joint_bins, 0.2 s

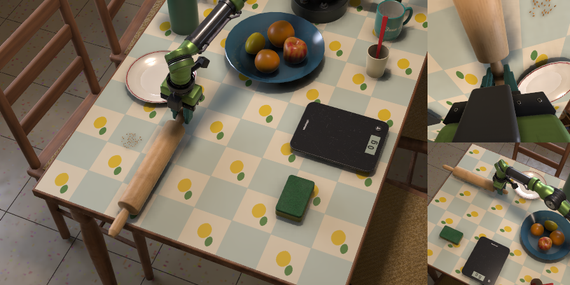R joints 15 68 -4 36 -28 92 -40, 573 -183 791, -4 -8 -100, -6 -100 8, 24. Camera 1575 419 2180, -54 -28 -79, -40 91 -5

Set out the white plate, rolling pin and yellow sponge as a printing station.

135 122 132 141 142 119 149 0
